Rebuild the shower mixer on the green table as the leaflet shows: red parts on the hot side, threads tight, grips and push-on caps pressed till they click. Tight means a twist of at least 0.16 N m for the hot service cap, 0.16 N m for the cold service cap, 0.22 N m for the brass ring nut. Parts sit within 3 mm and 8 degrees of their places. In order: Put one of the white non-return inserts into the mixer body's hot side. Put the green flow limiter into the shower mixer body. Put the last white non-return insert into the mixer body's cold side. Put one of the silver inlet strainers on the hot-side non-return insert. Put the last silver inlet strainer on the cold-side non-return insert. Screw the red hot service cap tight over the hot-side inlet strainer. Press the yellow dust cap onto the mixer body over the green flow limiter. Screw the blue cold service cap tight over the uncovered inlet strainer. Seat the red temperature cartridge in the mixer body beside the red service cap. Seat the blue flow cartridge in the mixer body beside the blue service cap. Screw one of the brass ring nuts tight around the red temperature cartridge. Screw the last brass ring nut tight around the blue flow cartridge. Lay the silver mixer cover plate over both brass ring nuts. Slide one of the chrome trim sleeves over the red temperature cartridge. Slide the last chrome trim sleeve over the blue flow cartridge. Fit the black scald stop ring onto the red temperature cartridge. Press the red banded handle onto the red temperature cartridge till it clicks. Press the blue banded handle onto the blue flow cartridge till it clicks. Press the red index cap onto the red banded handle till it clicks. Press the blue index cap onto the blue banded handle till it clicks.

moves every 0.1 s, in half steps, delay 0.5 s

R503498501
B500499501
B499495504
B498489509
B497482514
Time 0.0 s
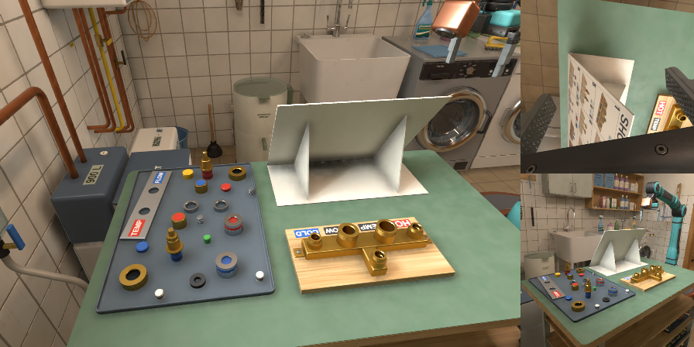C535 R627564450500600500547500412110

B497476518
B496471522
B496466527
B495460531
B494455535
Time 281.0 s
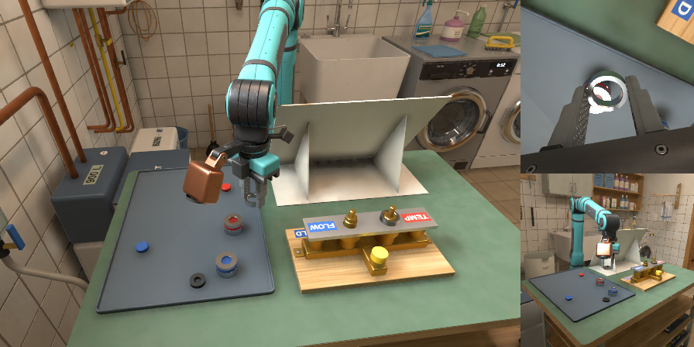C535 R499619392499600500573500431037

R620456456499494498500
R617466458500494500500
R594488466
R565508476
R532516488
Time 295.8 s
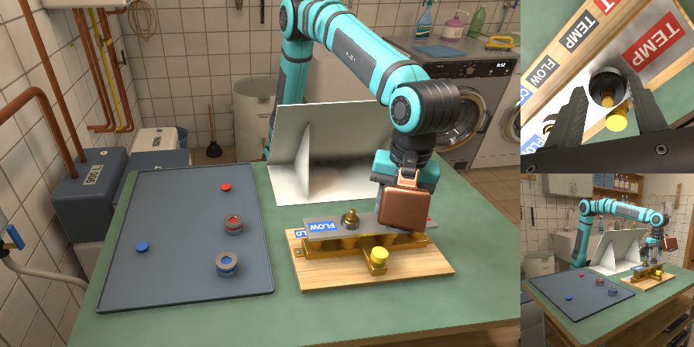C535 R567615376500600500592500461041

R374532522
R376548521501496502500
R376554521501496502500
R376554521499494503500
R377554523
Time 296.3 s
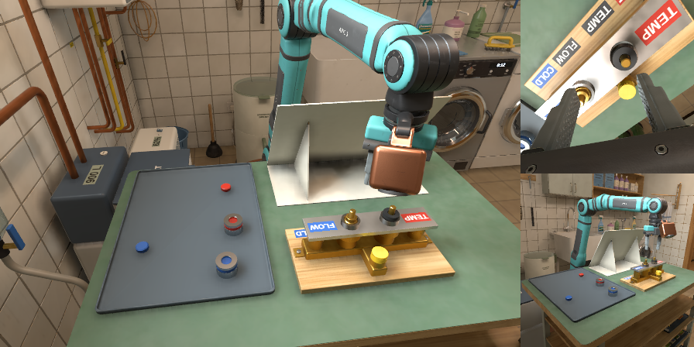C535 R559597378500600500592500462058

R377552523498496501500
R377552523500496500500
R377552523500494500500
R379554522
R379554522499496503500
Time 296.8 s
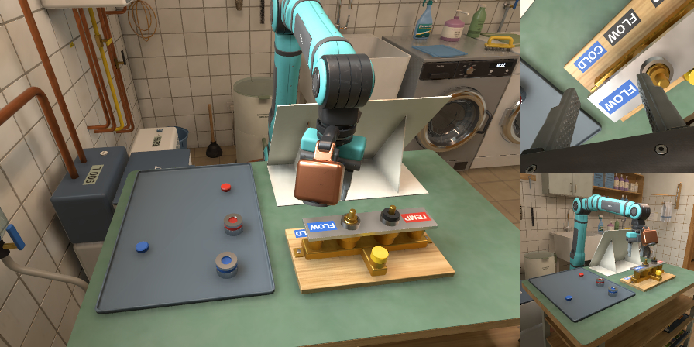C535 R534606382501600500593500464058

R383552522
R403542517
R429530513501498502500
R460516507
hold
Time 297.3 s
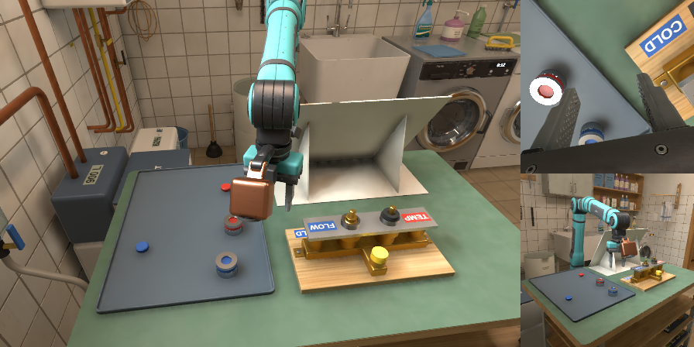C535 R504619387501600500595499468058

hold
hold
hold
hold
R502496503
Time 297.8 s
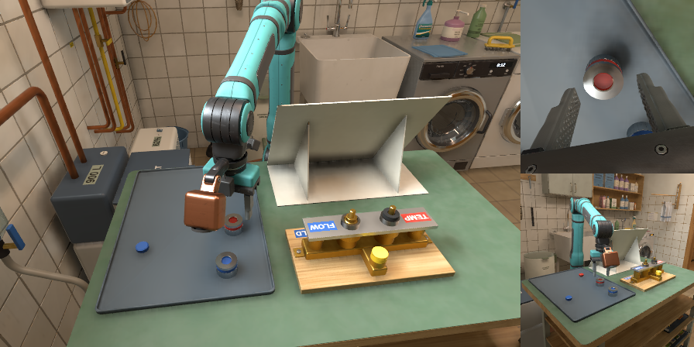C535 R485628390501600500595500470058

R504496502
hold
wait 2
R501512502
R501526502
R501536502
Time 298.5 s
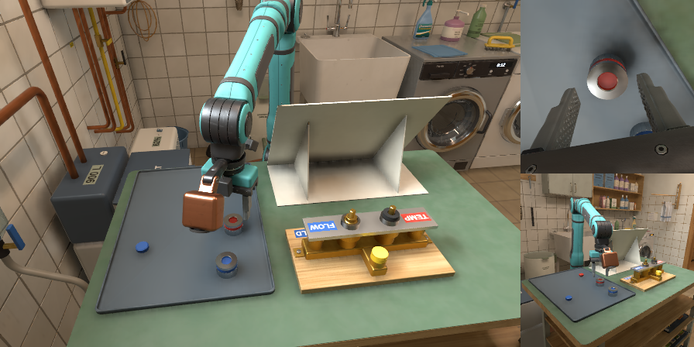C535 R484628390500600500595500470058

R501536502
R501530502
R502522503
R501512502
R501504502
hold
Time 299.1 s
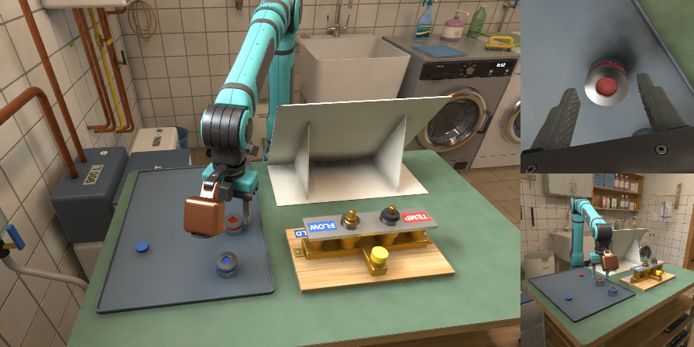C535 R484631390500600501595500470058

hold
R501498502500500500466
hold
hold
hold
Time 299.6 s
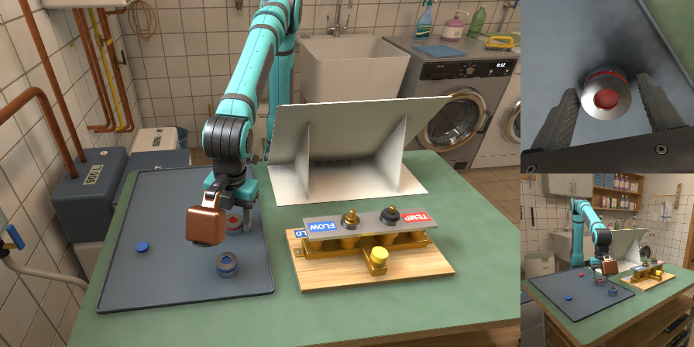C535 R484637390500600500595500470058

hold
hold
hold
hold
R501472502
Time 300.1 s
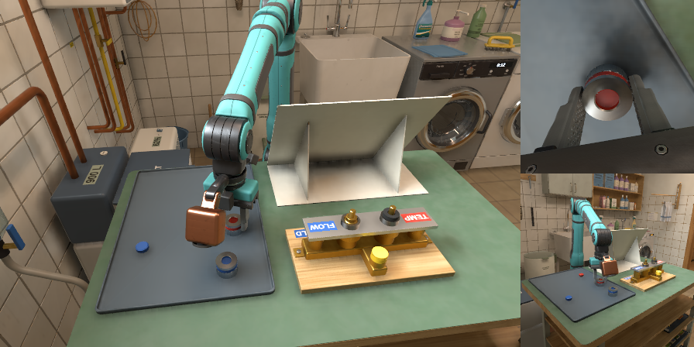C535 R484637390500600500595500470043

R501444502498500501500
R503404501
R508380502
R529372497
R556382493
R590412487500498500500
R614440482
R630466480501496497500
R636478479
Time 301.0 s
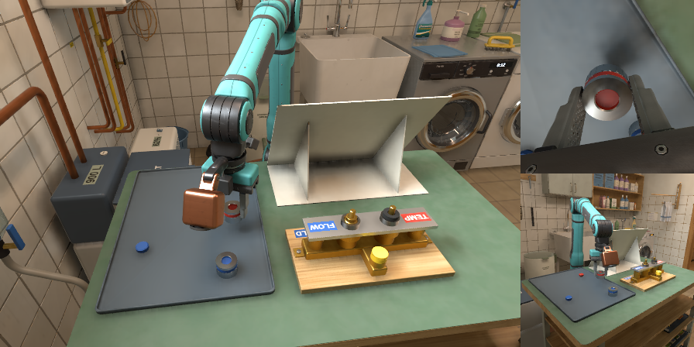C535 R485624390500600500595500470043

R639484480501496497500
R639486480
R639488480
R639488480499498498500
R639488480499496498500
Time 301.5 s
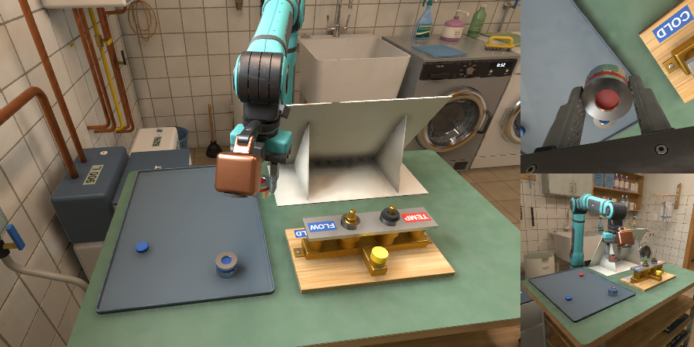C535 R503606387499600500596501471043

R639488480
R636492479
R631496479500498500500
R607504484
R579512489
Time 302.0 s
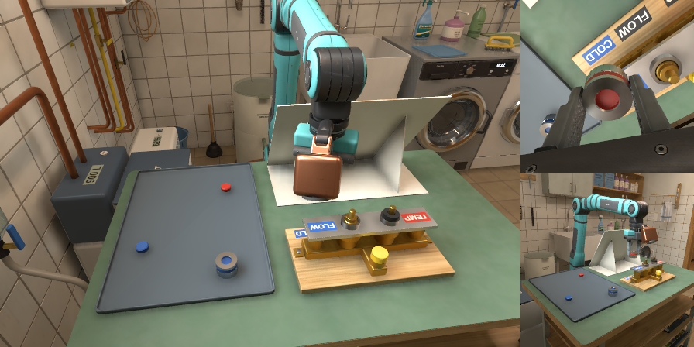C535 R533603382500600500596500473043

R541510495
hold
hold
R499498503499500498500
hold
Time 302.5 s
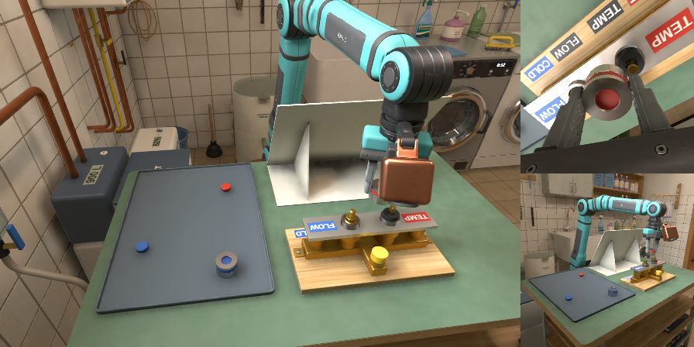C535 R562602377499600500597501475043

hold
hold
hold
R497496502
R496496500
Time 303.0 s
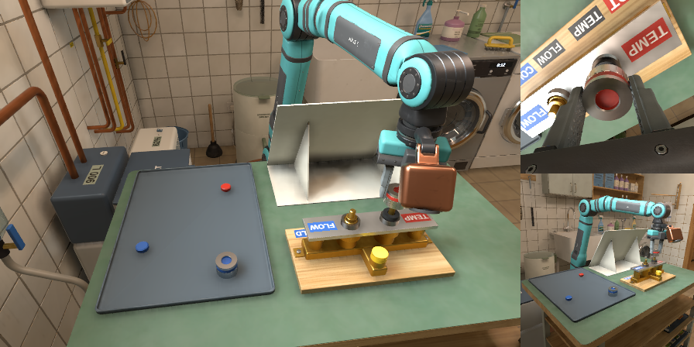C535 R568603376500600500597500475043

hold
R498498501
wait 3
R498504501
R498514501
R498522501
